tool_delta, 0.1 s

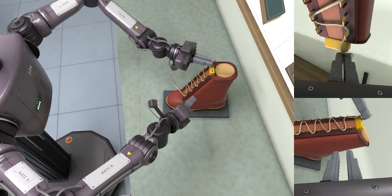R 94 844 481, 59 31 75, 49 -87 -3, 12. L 174 807 624, 90 -3 -44, 44 0 90, 3. Base. Camera 1103, -7 86 51, 100 8 0

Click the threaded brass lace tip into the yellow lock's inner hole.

R500500500 L500500501500502500498 B500500500
